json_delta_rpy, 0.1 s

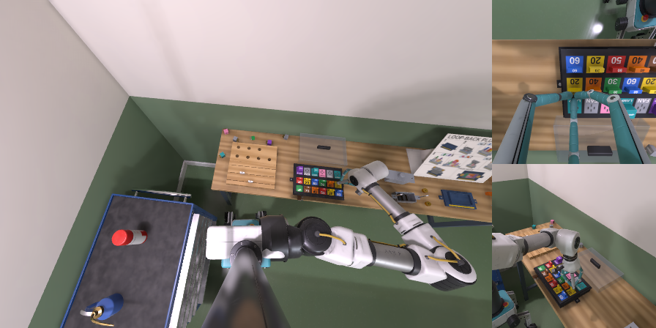R 314 -567 75, 14 -2 -99, 61 79 7, 4, tips 0 -10 198, 7 3 198, -7 3 197. Base. Camera 30 -13 1106, 36 0 -93, -1 -100 -1

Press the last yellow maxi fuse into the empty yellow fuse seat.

{"arm": {"position": {"x": -0.1, "y": 0.4, "z": -3.9}, "grip": 0.00, "thumb": {"thumb_x": 0.0, "thumb_y": -3.4, "thumb_z": 1.5}, "index": {"index_x": 5.6, "index_y": 3.3, "index_z": 2.6}, "middle": {"middle_x": -5.6, "middle_y": 3.0, "middle_z": 2.6}}}
